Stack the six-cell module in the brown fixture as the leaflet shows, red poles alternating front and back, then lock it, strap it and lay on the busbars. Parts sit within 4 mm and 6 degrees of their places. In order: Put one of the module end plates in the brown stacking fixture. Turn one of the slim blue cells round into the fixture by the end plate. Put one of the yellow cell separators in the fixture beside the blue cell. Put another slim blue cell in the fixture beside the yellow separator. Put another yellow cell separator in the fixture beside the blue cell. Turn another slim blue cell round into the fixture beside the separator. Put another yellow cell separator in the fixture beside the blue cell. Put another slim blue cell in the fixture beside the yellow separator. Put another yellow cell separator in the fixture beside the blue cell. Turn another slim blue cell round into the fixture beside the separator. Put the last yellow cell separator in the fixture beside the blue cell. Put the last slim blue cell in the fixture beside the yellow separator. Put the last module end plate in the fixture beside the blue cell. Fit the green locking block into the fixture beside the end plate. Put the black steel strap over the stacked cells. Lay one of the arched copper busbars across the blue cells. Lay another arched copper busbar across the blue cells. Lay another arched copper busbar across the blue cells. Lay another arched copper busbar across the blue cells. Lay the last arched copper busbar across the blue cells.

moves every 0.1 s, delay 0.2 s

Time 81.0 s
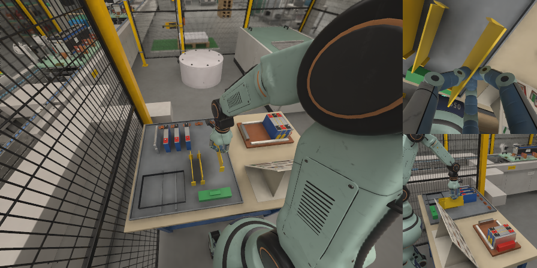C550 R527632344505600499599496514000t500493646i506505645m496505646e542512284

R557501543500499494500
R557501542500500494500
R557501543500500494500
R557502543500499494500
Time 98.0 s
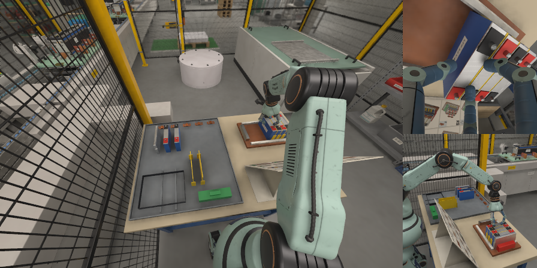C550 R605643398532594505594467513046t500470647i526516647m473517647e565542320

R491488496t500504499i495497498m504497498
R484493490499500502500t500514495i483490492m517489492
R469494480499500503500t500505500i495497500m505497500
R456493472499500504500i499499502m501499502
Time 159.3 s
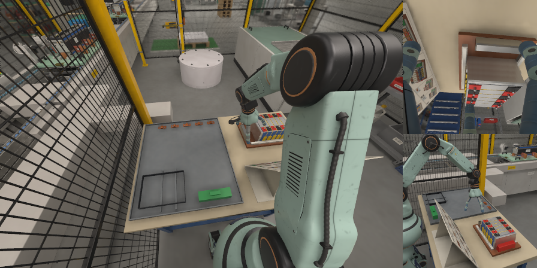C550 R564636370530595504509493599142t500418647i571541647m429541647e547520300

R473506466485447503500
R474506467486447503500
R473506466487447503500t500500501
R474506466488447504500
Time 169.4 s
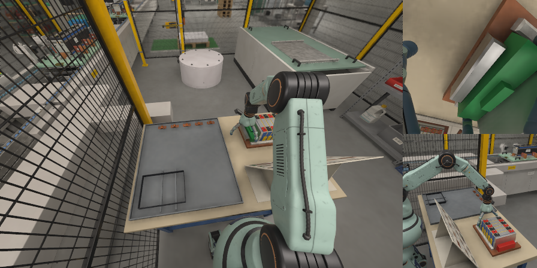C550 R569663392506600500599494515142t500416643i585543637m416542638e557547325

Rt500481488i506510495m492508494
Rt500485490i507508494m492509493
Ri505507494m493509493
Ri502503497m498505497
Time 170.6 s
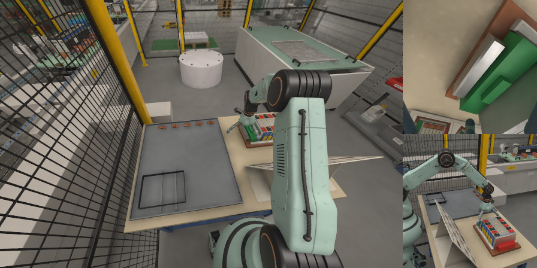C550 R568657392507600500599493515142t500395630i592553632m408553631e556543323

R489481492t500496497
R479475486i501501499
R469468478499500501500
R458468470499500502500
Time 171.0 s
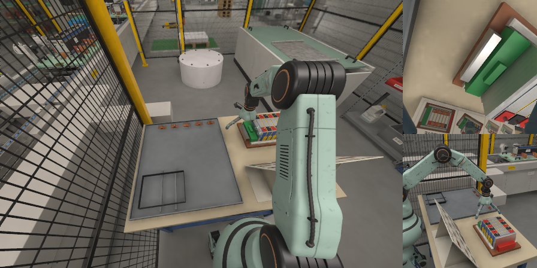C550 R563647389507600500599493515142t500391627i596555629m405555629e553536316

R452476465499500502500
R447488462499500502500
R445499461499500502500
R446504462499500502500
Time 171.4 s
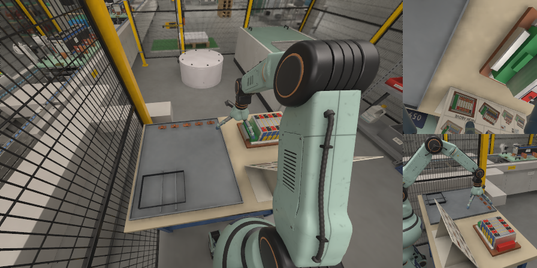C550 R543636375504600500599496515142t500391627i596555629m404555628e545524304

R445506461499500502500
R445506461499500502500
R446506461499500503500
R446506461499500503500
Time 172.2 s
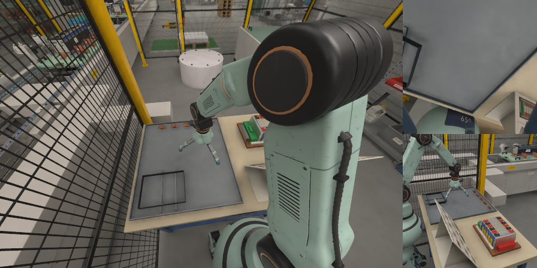C550 R498641343501600499599499515142t500391627i596555629m404555628e530517290

R444506461499500503500
R445507461499500503500
R446509462499501503500
R446514462
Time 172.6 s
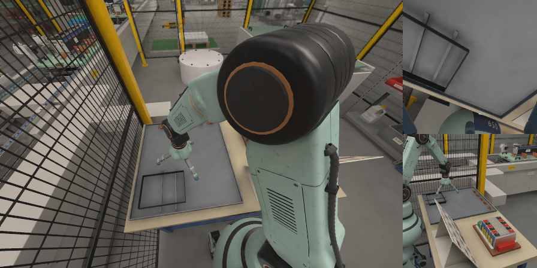C550 R472644324497600499599503515142t500391627i596555629m404555628e517518284

R448521464499500502500
R453528467499500503500
R460531472
R472524481
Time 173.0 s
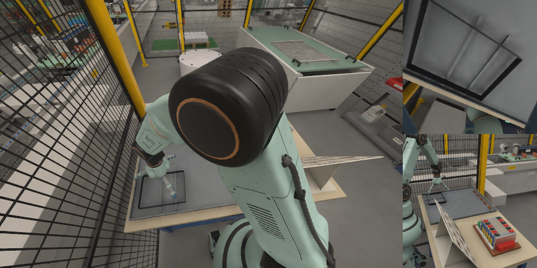C550 R450652309495600498599505514142t500391627i596555629m404555628e503524281

R483516489
R492508495
hold
R500501500
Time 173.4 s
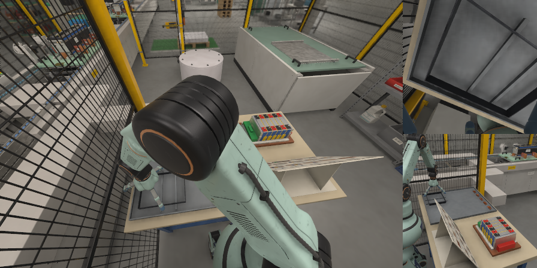C550 R441660303494600498599506514142t500391627i596555629m404555628e495530281

hold
hold
hold
R500507502
R500514504501499500500
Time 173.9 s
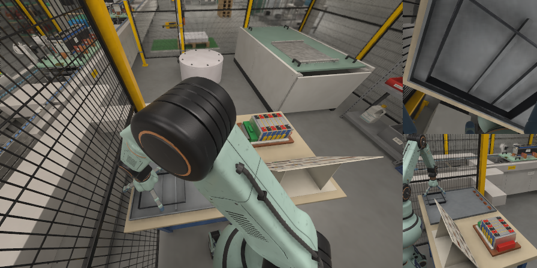C550 R441660303494600498599507514142t500391627i596555629m404555628e495530281

R500517503
R500516501t500506505i494496504m506496504
R500513500t500512510i488493508m512493508
R500508500t500512510i489494508m511493509
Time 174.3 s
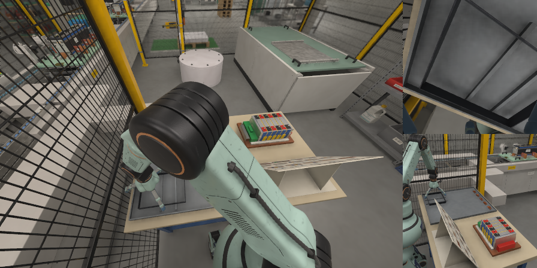C550 R441665304494600499599506515142t500391627i595555629m405555629e492534283

R500503500t500512509i489494508m511494508
Rt500512508i501500499m500500499
Rt500511507i501501499m498502498
Rt500510506m498502498
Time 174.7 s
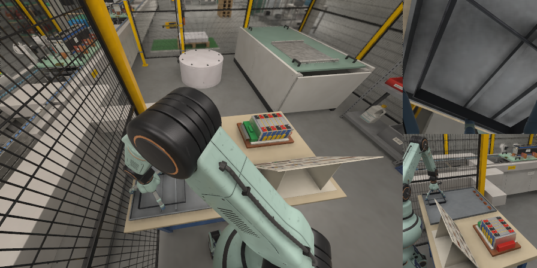C550 R441668304494600499599506515142t500405639i586549636m414549636e491535283

Rt500508504
Rt500501500i491495506m510494507
Rt500512503i476486512m525486513
Rt500525504i460477514m541477514
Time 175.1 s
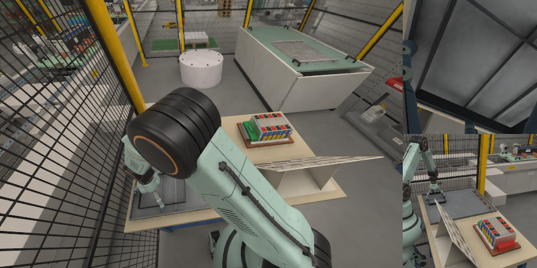C550 R441668304494600499599506515142t500417646i588550634m412551634e491535283

Rt500529505i456476513m545476513
Rt500521502i456480511m545479511
Ri456482511m545481511
hold
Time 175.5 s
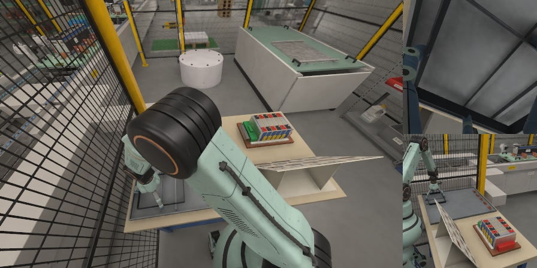C550 R441668304494600499599506515142t500429648i584542638m417542638e491535283

Ri456482511
R499500500
R499497500
R499495500
R500492500
R501486500
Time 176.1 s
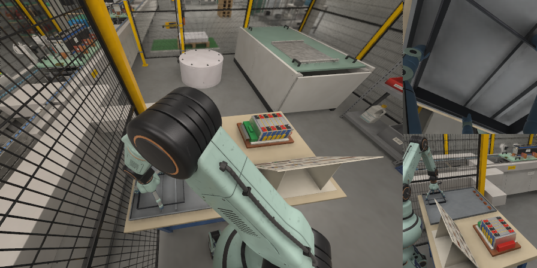C550 R441668304494600499599506515142t500429648i583541638m417541638e491534283

R502479502
R510465506i456484511m545483511
R519454511
R531450519
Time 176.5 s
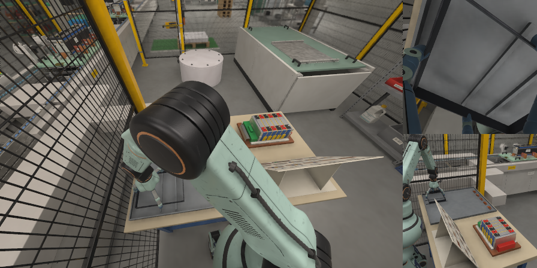C550 R442660305493600499599507515142t500429648i583541638m417541638e497529281

R542456525
R551471531
R557485534
R559493536
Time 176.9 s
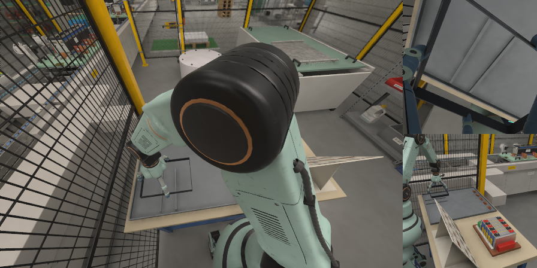C550 R456641314493600499599507515142t500429648i583541638m417542638e514517279

R560495536500501498500
R560496536
R560497537500500498500
R560497536i455485511m546484511
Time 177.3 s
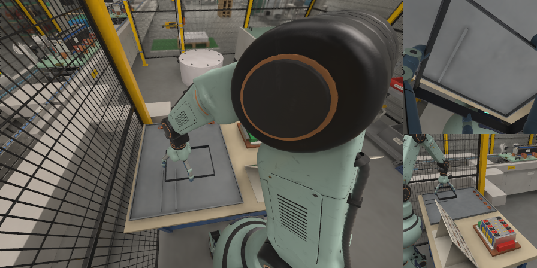C550 R482638328493600498599507514142t500429648i583541638m417542638e527514283

R561496537500500499500
R561496537
R561497536
R559497536500500498500
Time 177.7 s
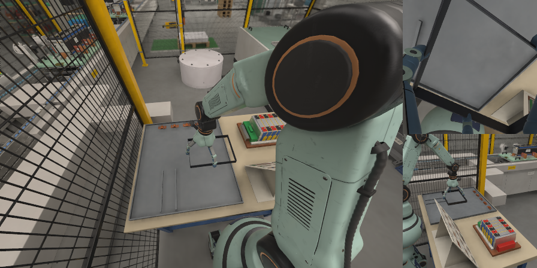C550 R508636344493600497599507514142t500429648i583541638m417542638e537514288

R560496537
R560497536
R560497536
R559497536
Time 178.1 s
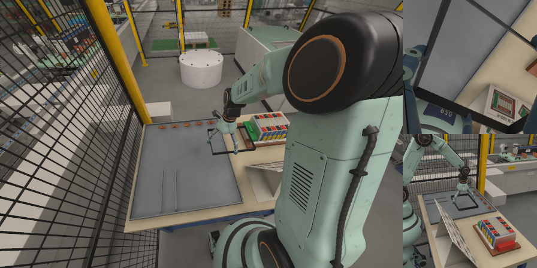C550 R534635359493600497599507514142t500429648i583541638m417542638e546518296

R560497536500500498500
R560497536
R561497537
R561498537500500499500
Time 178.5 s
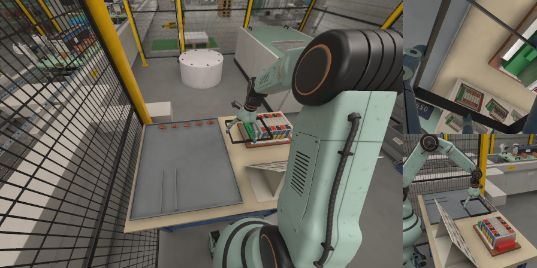C550 R559634374494600496599507514142t500429648i583541638m417542638e556525305

R558502535
R555507533i454485511m547485511
R549510530
R537510522
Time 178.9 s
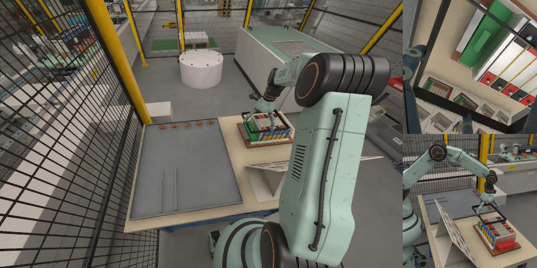C550 R585634389494600495599507514142t500430648i583541638m417542638e568539317

R523507514
R509503506
hold
R500500500
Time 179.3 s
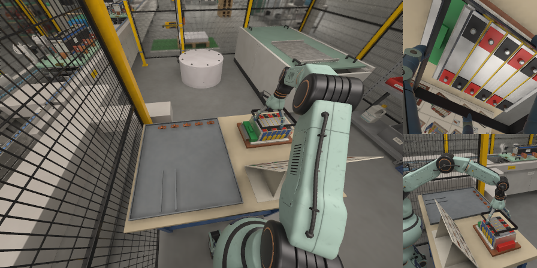C550 R599637398494600495599506514142t500430648i583542638m417542638e574549322

hold
R500500500500500499500t500518502i454486511
R500506499498500499500
R500513499497500500500
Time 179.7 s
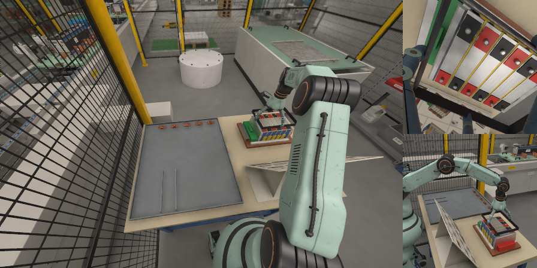C550 R599638398495600496599506514142t500430648i583542638m417542638e574549323

R501514500498500500500
R501509500
R500507499
R499505499
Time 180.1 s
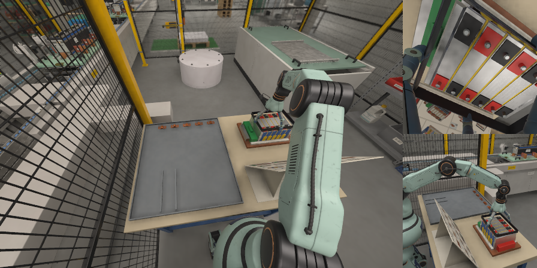C550 R599643397495600493599506514142t500430648i583542638m417542638e575552324

R500503498
R501501496
R501501496501500500500
R500502497502500500500
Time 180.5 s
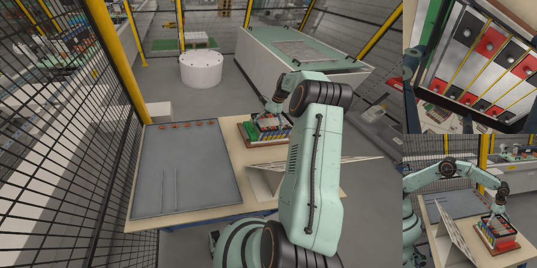C550 R599645397495600493599506514142t500430648i583542638m417542638e575552324

R500503497503500500500t500517502i454487511m547484510
R501504497503500500500m546485511
R501503498502500500500m547484510
hold
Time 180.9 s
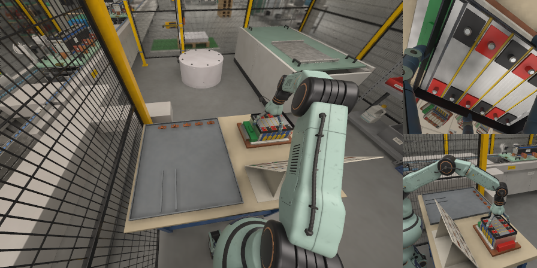C550 R600646396494600497599506515142t500430648i584542638m417542638e575550323

Rm546485510
hold
Ri453487511
R500503499
R500507500500500500500
R500510500
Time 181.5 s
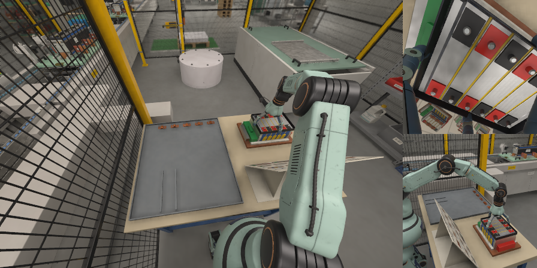C550 R600647396494600498599506515142t500430648i584542638m417542638e575550323

R500510500
R500508500
R499506500t500513502i466485511m532485511
R499504500t500504501i489497506m511496506
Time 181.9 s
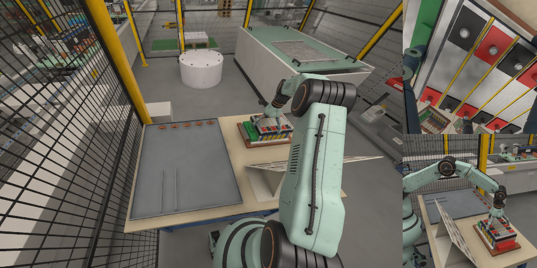C550 R600651397494600498599506515142t500430648i583542638m417542638e576552324

R498502499t500499500i501501499m499501499
Rt500497500i503503498m497502498
Rt500495500i504503498m496503498
Rt500470484i509509494m490509493
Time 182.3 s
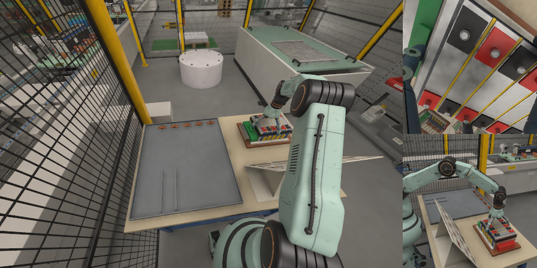C550 R599652397494600498599506515142t500428648i587543636m414544636e575552324

Rt500469482i510511492m489511491
Rt500474483i508510492m493509493
Ri502504497m498504497
Ri499501500m501501500
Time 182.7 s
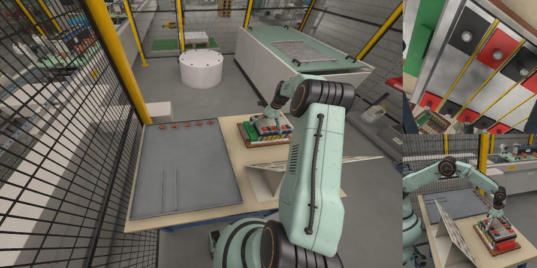C550 R599652397494600498599506515142t500397632i597554628m404554628e575552324

Ri498500501m503499502
R500496500t500499499i497499502
R500489500
R500481500
